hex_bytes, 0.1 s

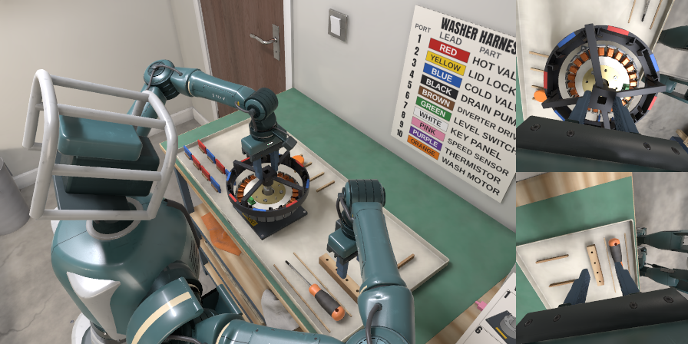R 146 721 487, -1 100 1, -83 0 -56, 46. L -29 713 790, 0 100 0, -83 0 -55, 40. Base. Camera 878, -5 67 74, 100 7 0

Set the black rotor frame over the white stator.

80080080080080080095B7FA7FE80F7F17FE80EBB0800800800
